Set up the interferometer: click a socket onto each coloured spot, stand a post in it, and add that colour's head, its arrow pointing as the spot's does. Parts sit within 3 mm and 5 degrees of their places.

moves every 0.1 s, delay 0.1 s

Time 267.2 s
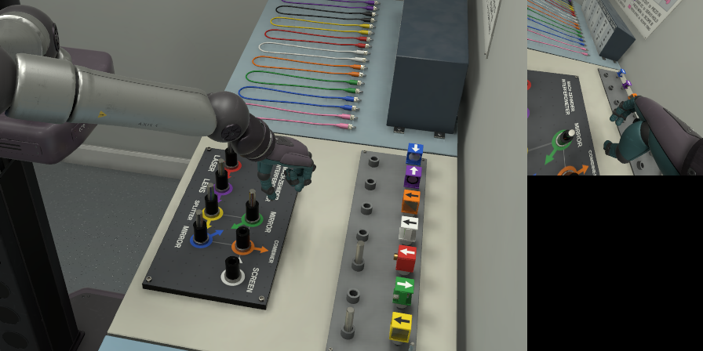C540 R520695475504600500584496554036t515521624i523572625m507572625r490541565l479540559e418612428

R552504466502500500500l500499501
R551504467e531537500
R548506468e532536503
R540509473501501499500e528529505
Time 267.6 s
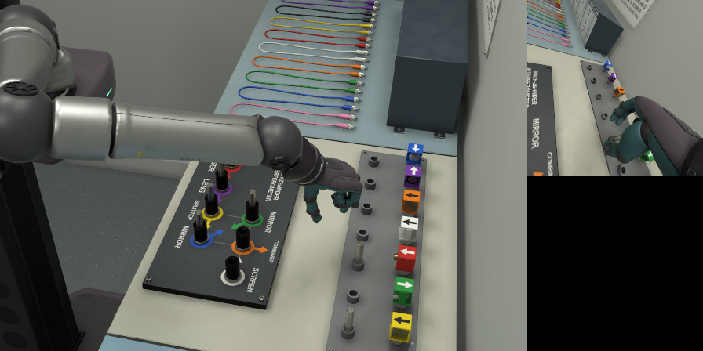C540 R539697463504600502584495554036t515521624i523572625m507572625r490541566l478539559e429625427

R531512480e524523506
R518511488
R509508495
R502505498
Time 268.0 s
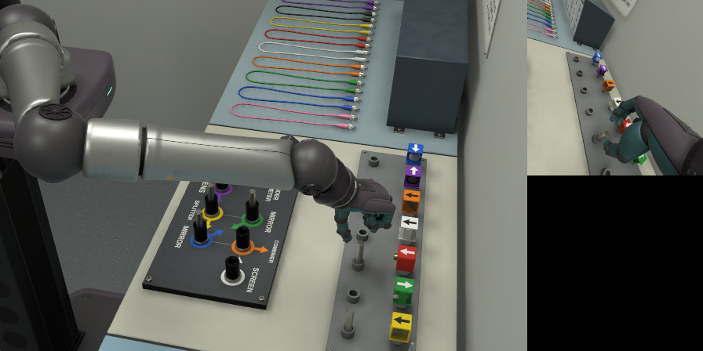C540 R545701459505600503584494553036t515521624i523572625m507572625r490541566l478539559e436632429

hold
hold
hold
R499499501
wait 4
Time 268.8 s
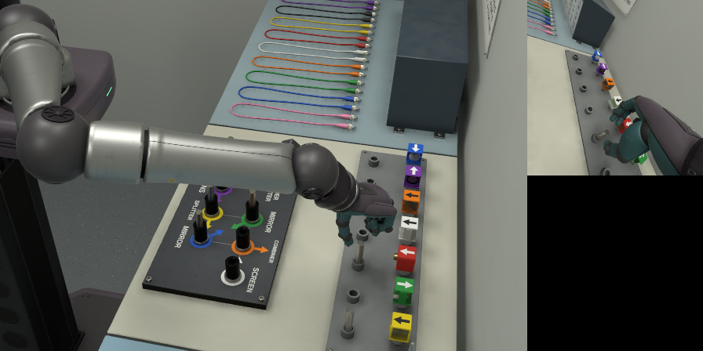C540 R545701459505600503584494553036t515521624i523572625m507572625r490541566l478539559e436632429

R499499502
hold
R499499501
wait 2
R499509501500499500500t500505500i500496500m500495500
R500520501
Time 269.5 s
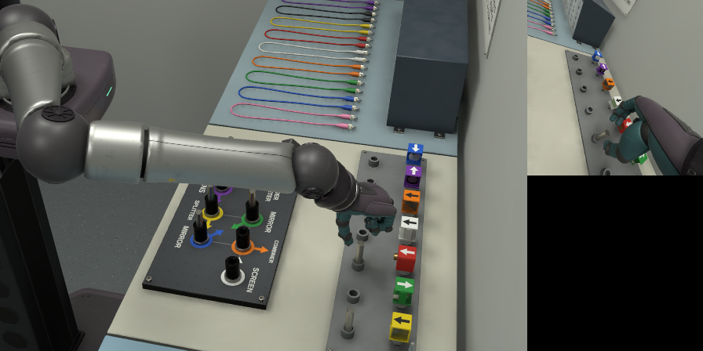C540 R545702459505600503584494554034t515522624i523571625m507571625r490541566l478539559e436633429

R500525501i500496500m500495500
R500522500t500504500i500496500m500495500
R499513501i500496500m500495500
R499506501t500504500i500496500m500495500
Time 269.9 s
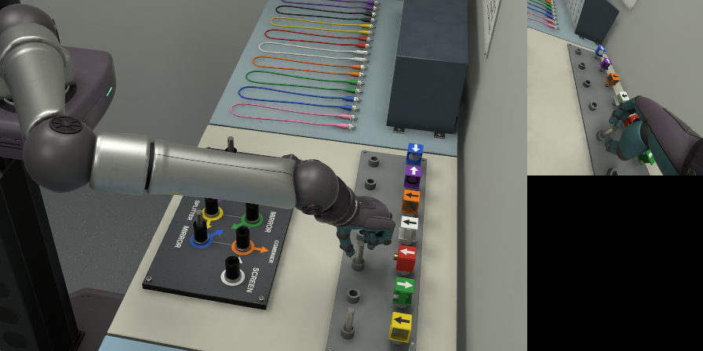C540 R546710459505600503584494554022t515528624i523565625m507564625r490541566l478539559e437637429

R499501501t500504500i500496500m500495500
Rt500504500i500496500m500495500
Rt500504500i500496500m500495500
Rt500504500i500496500m500495500
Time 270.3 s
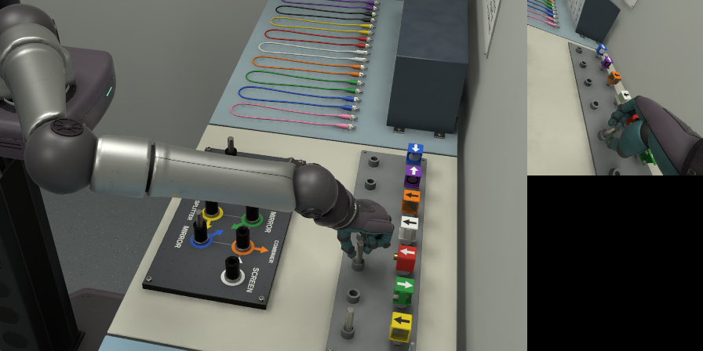C540 R546711459505600503584494554012t515532624i524561625m507558625r490541566l478539559e437637429

Rt500504500i500496500m500494500
Rt500504500i500496500m500499500
Rt500499500i500496500
Rt500503499i500499500m499497499
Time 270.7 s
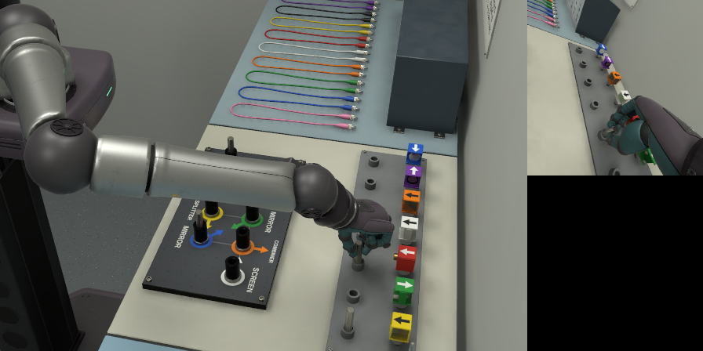C540 R546710459505600503584494554007t515534625i524557626m507555626r490541566l478539559e437637429

Rt501507498i499498499m499494498r500500498l501500499
Rt501509498r500500497l501501497
Rt501509497i499496498
R499497501t500508498i499495498r500500497l501500497
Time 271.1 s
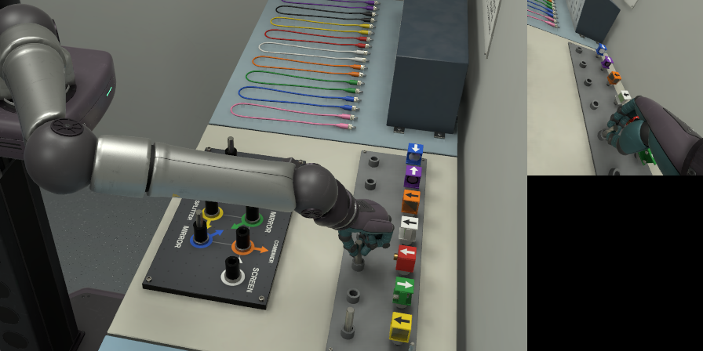C540 R546711459505600503584494554003t516537624i524558626m506551625r490541563l479540557e437637429

R499490501i499494498r500500497l500500498
R498481501l500500498e497491499
R491476502r500500497l500500498e492486497
R483476504e486484495
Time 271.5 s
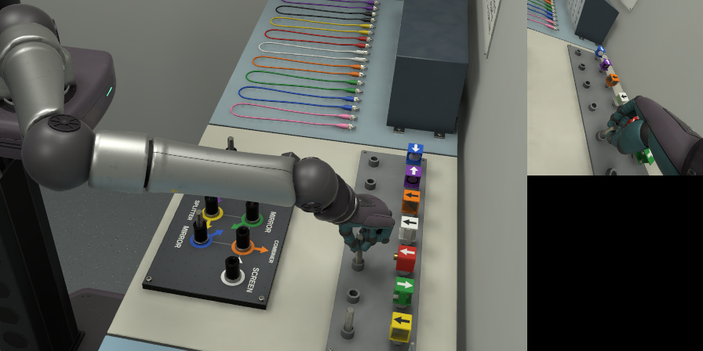C540 R545706459505600503584494554003t515537624i524558625m506551625r490540560l479540554e436634429

R470479507t500508498i499493498r500501497l500501498e475481492
R459482510t500509497e467479491
R447485512t501510496i498492497m500497499l500501498e455477490
R441487513r500501498e451476492
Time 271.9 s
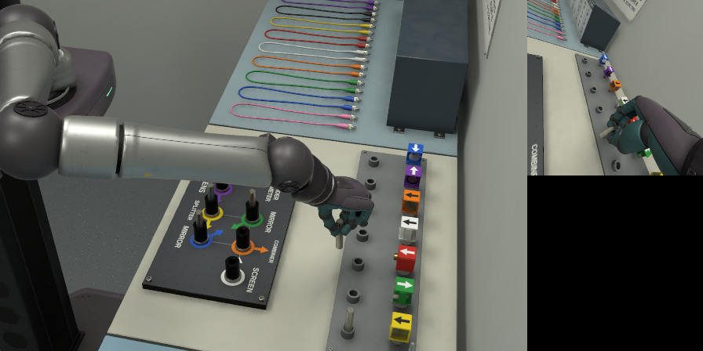C540 R532699462505600503584494554002t515537624i524557626m506551625r490541558l478541552e424626426

R437488514500500501500t501510497i498491497m500496499l500501499e449477495
R437489515m500497499r499501499e447478498
R438491514
R441494513
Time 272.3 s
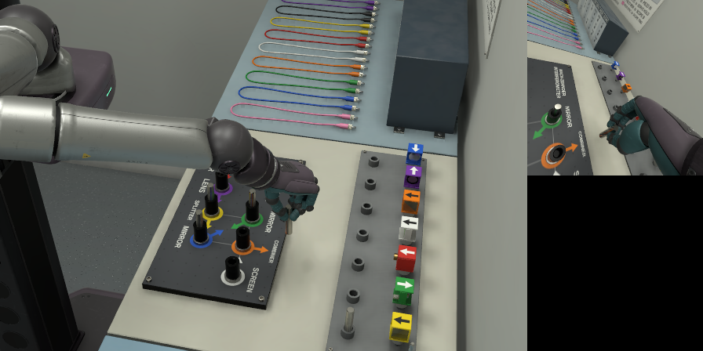C540 R509695466505600502584495554002t515537624i524557626m506550625r490542556l478542551e405618425

R451499511
R463505509
R479507506
R490506504
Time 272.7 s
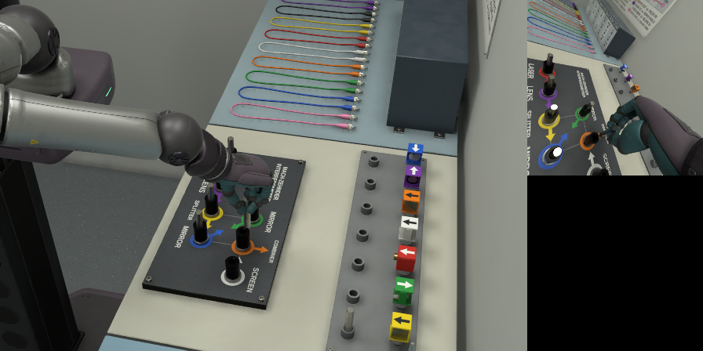C540 R495696470505600503584495554002t515537624i524557626m506550625r490542556l478542551e393614426

R497504502
Rt501510497i498492497m500499499r500501499
Rt501508498i498493498m501500500r500501500
hold
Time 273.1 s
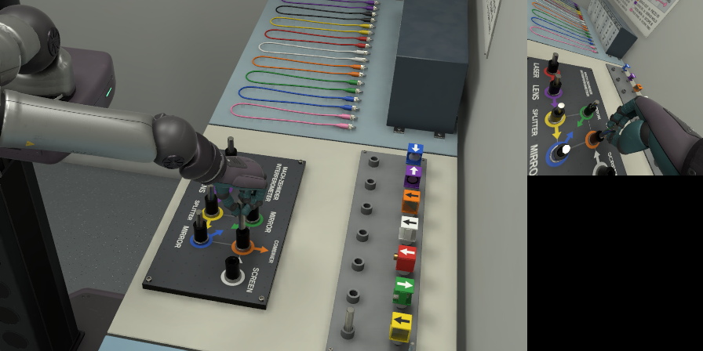C540 R494697470504600503584495554002t515537624i524557626m506551625r490543556l478542551e392614426

Ri498493497m500499500
Ri498492497
hold
R499500500
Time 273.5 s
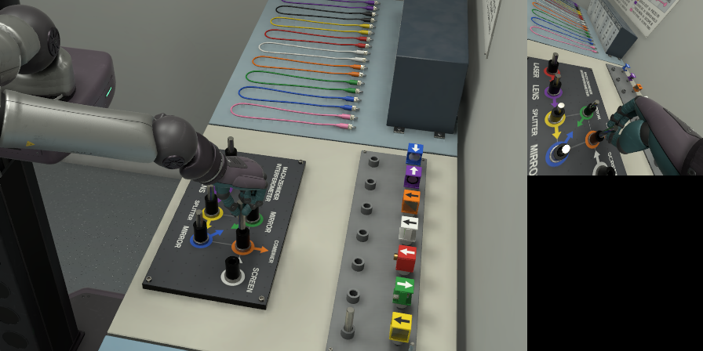C540 R494697470504600503584495554003t515536624i524557626m506551625r490543556l478542551e393614426

R500501500501500501500
R501504499502500503500e504510497
R502506500
R501509500
R500513501
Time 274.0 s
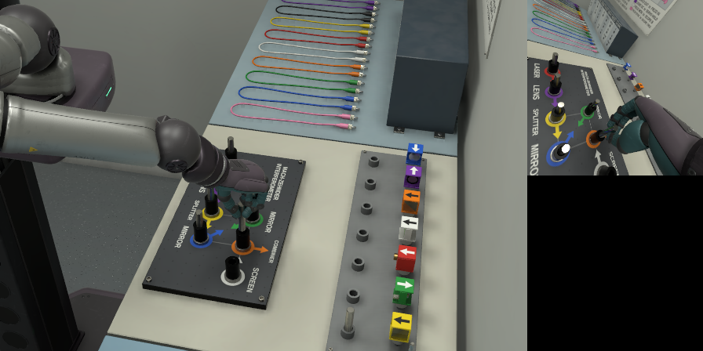C540 R495699469502600505584496554003t515536624i524557626m506551625r490543556l478542551e394617425

R500517501
R499517501
R499514501
R499509500
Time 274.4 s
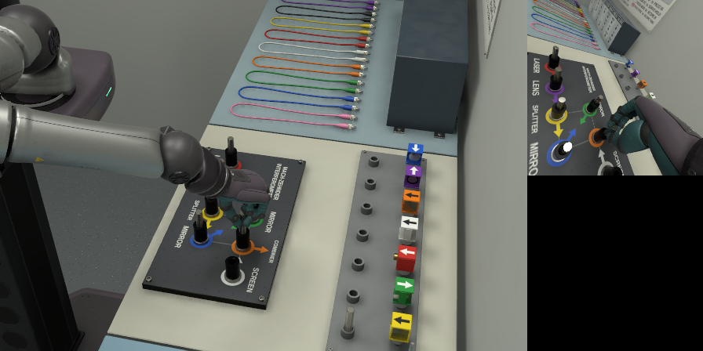C540 R495705469501600505584496554003t515536624i524557626m506551625r490543556l478542551e396620424

R499505500
hold
hold
R500500501
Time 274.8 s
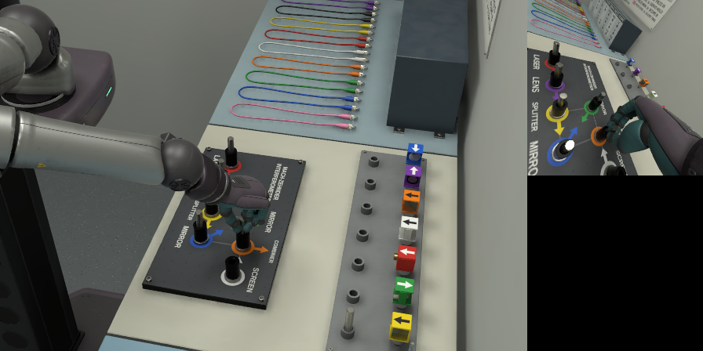C540 R495707469502600505584496554003t515537624i524557626m506551625r490543556l478542551e396620424

hold
hold
R499501501t501506498i499494498
R499502501t500502499i500498499m500499500
Rt500499500i500501500m500501500
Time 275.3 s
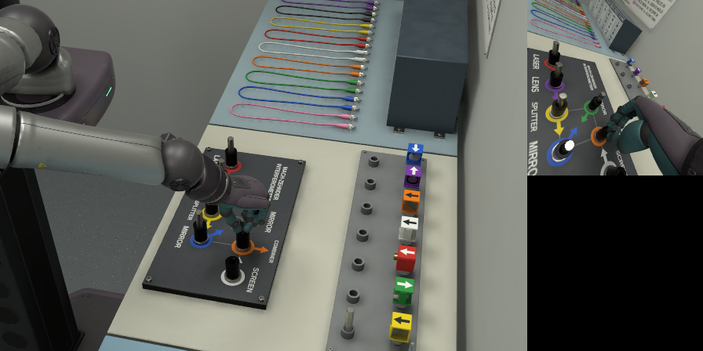C540 R495707469502600505584496554003t515536624i524557626m506550625r490543556l478542551e396620424

R499500501t500497500i500503500m500504500
R499490501t500495500i500505500m500506500
R499479501t500484500i501516500m500523500r500498503l501498502e493494502
R500472500t500488500i499514499m500523499r500499503l501497503
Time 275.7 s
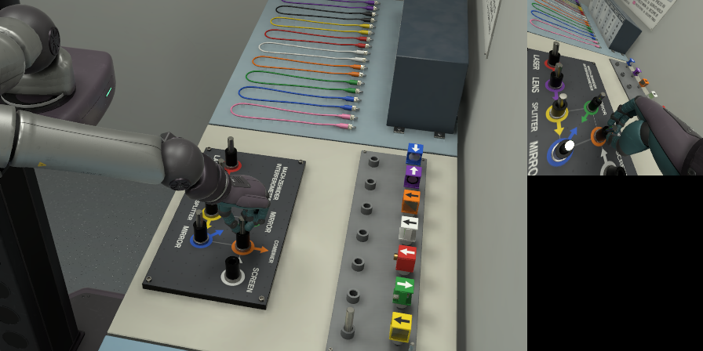C540 R495704469502600505584496554018t515529625i524565626m506559625r490542557l478541552e395619424

R502472498i499508500m500514500r500498507l501498505
R507477492500502500500i499500500m500502500r500499505
R514483485500504500500r500500504l500500503
R522489475500508499500r500500502
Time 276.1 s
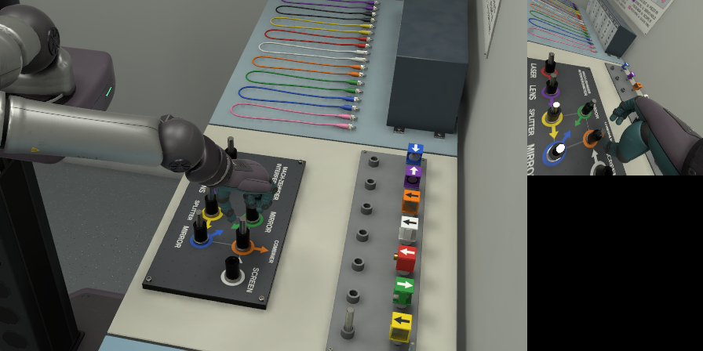C540 R497696467502600505585496552036t515522624i523572626m506572625r490541563l479539557e394616425

R529494468500511499500r500500502l500500502
R535498461499514499500e520500499
R538501458499515499500r500500502l501500502
R540502456499516499500
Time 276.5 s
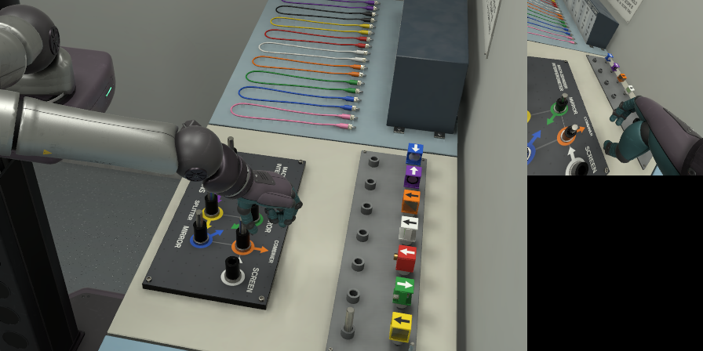C540 R509695453503600504592496538036t515521624i523572626m506572625r490541565l479539559e401616425

R540503456499516499500
R540503456498516499500
R539503456498516499500e532502502
R538504457498516499500
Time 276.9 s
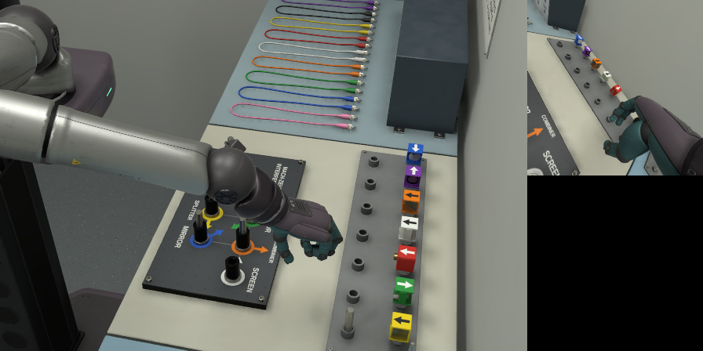C540 R524696437504600502598495519036t515521624i523572626m506572625r490541566l479539560e412616425

R536506459499514499500
R530509467499510499500
R522511475499506499500
R513511486
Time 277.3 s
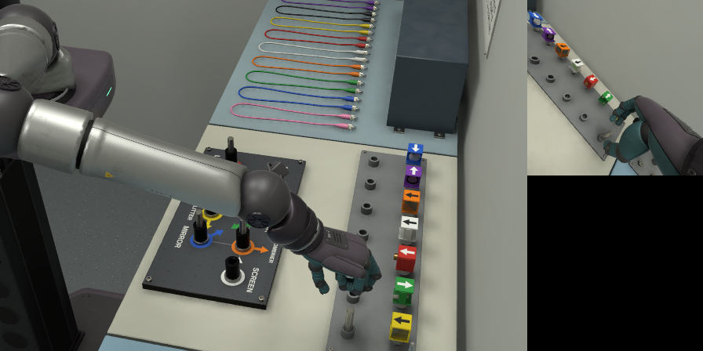C540 R536699424505600501600495506036t515521624i523572626m506572625r490541566l479539560e422620426

R506508493
R502504499
hold
hold
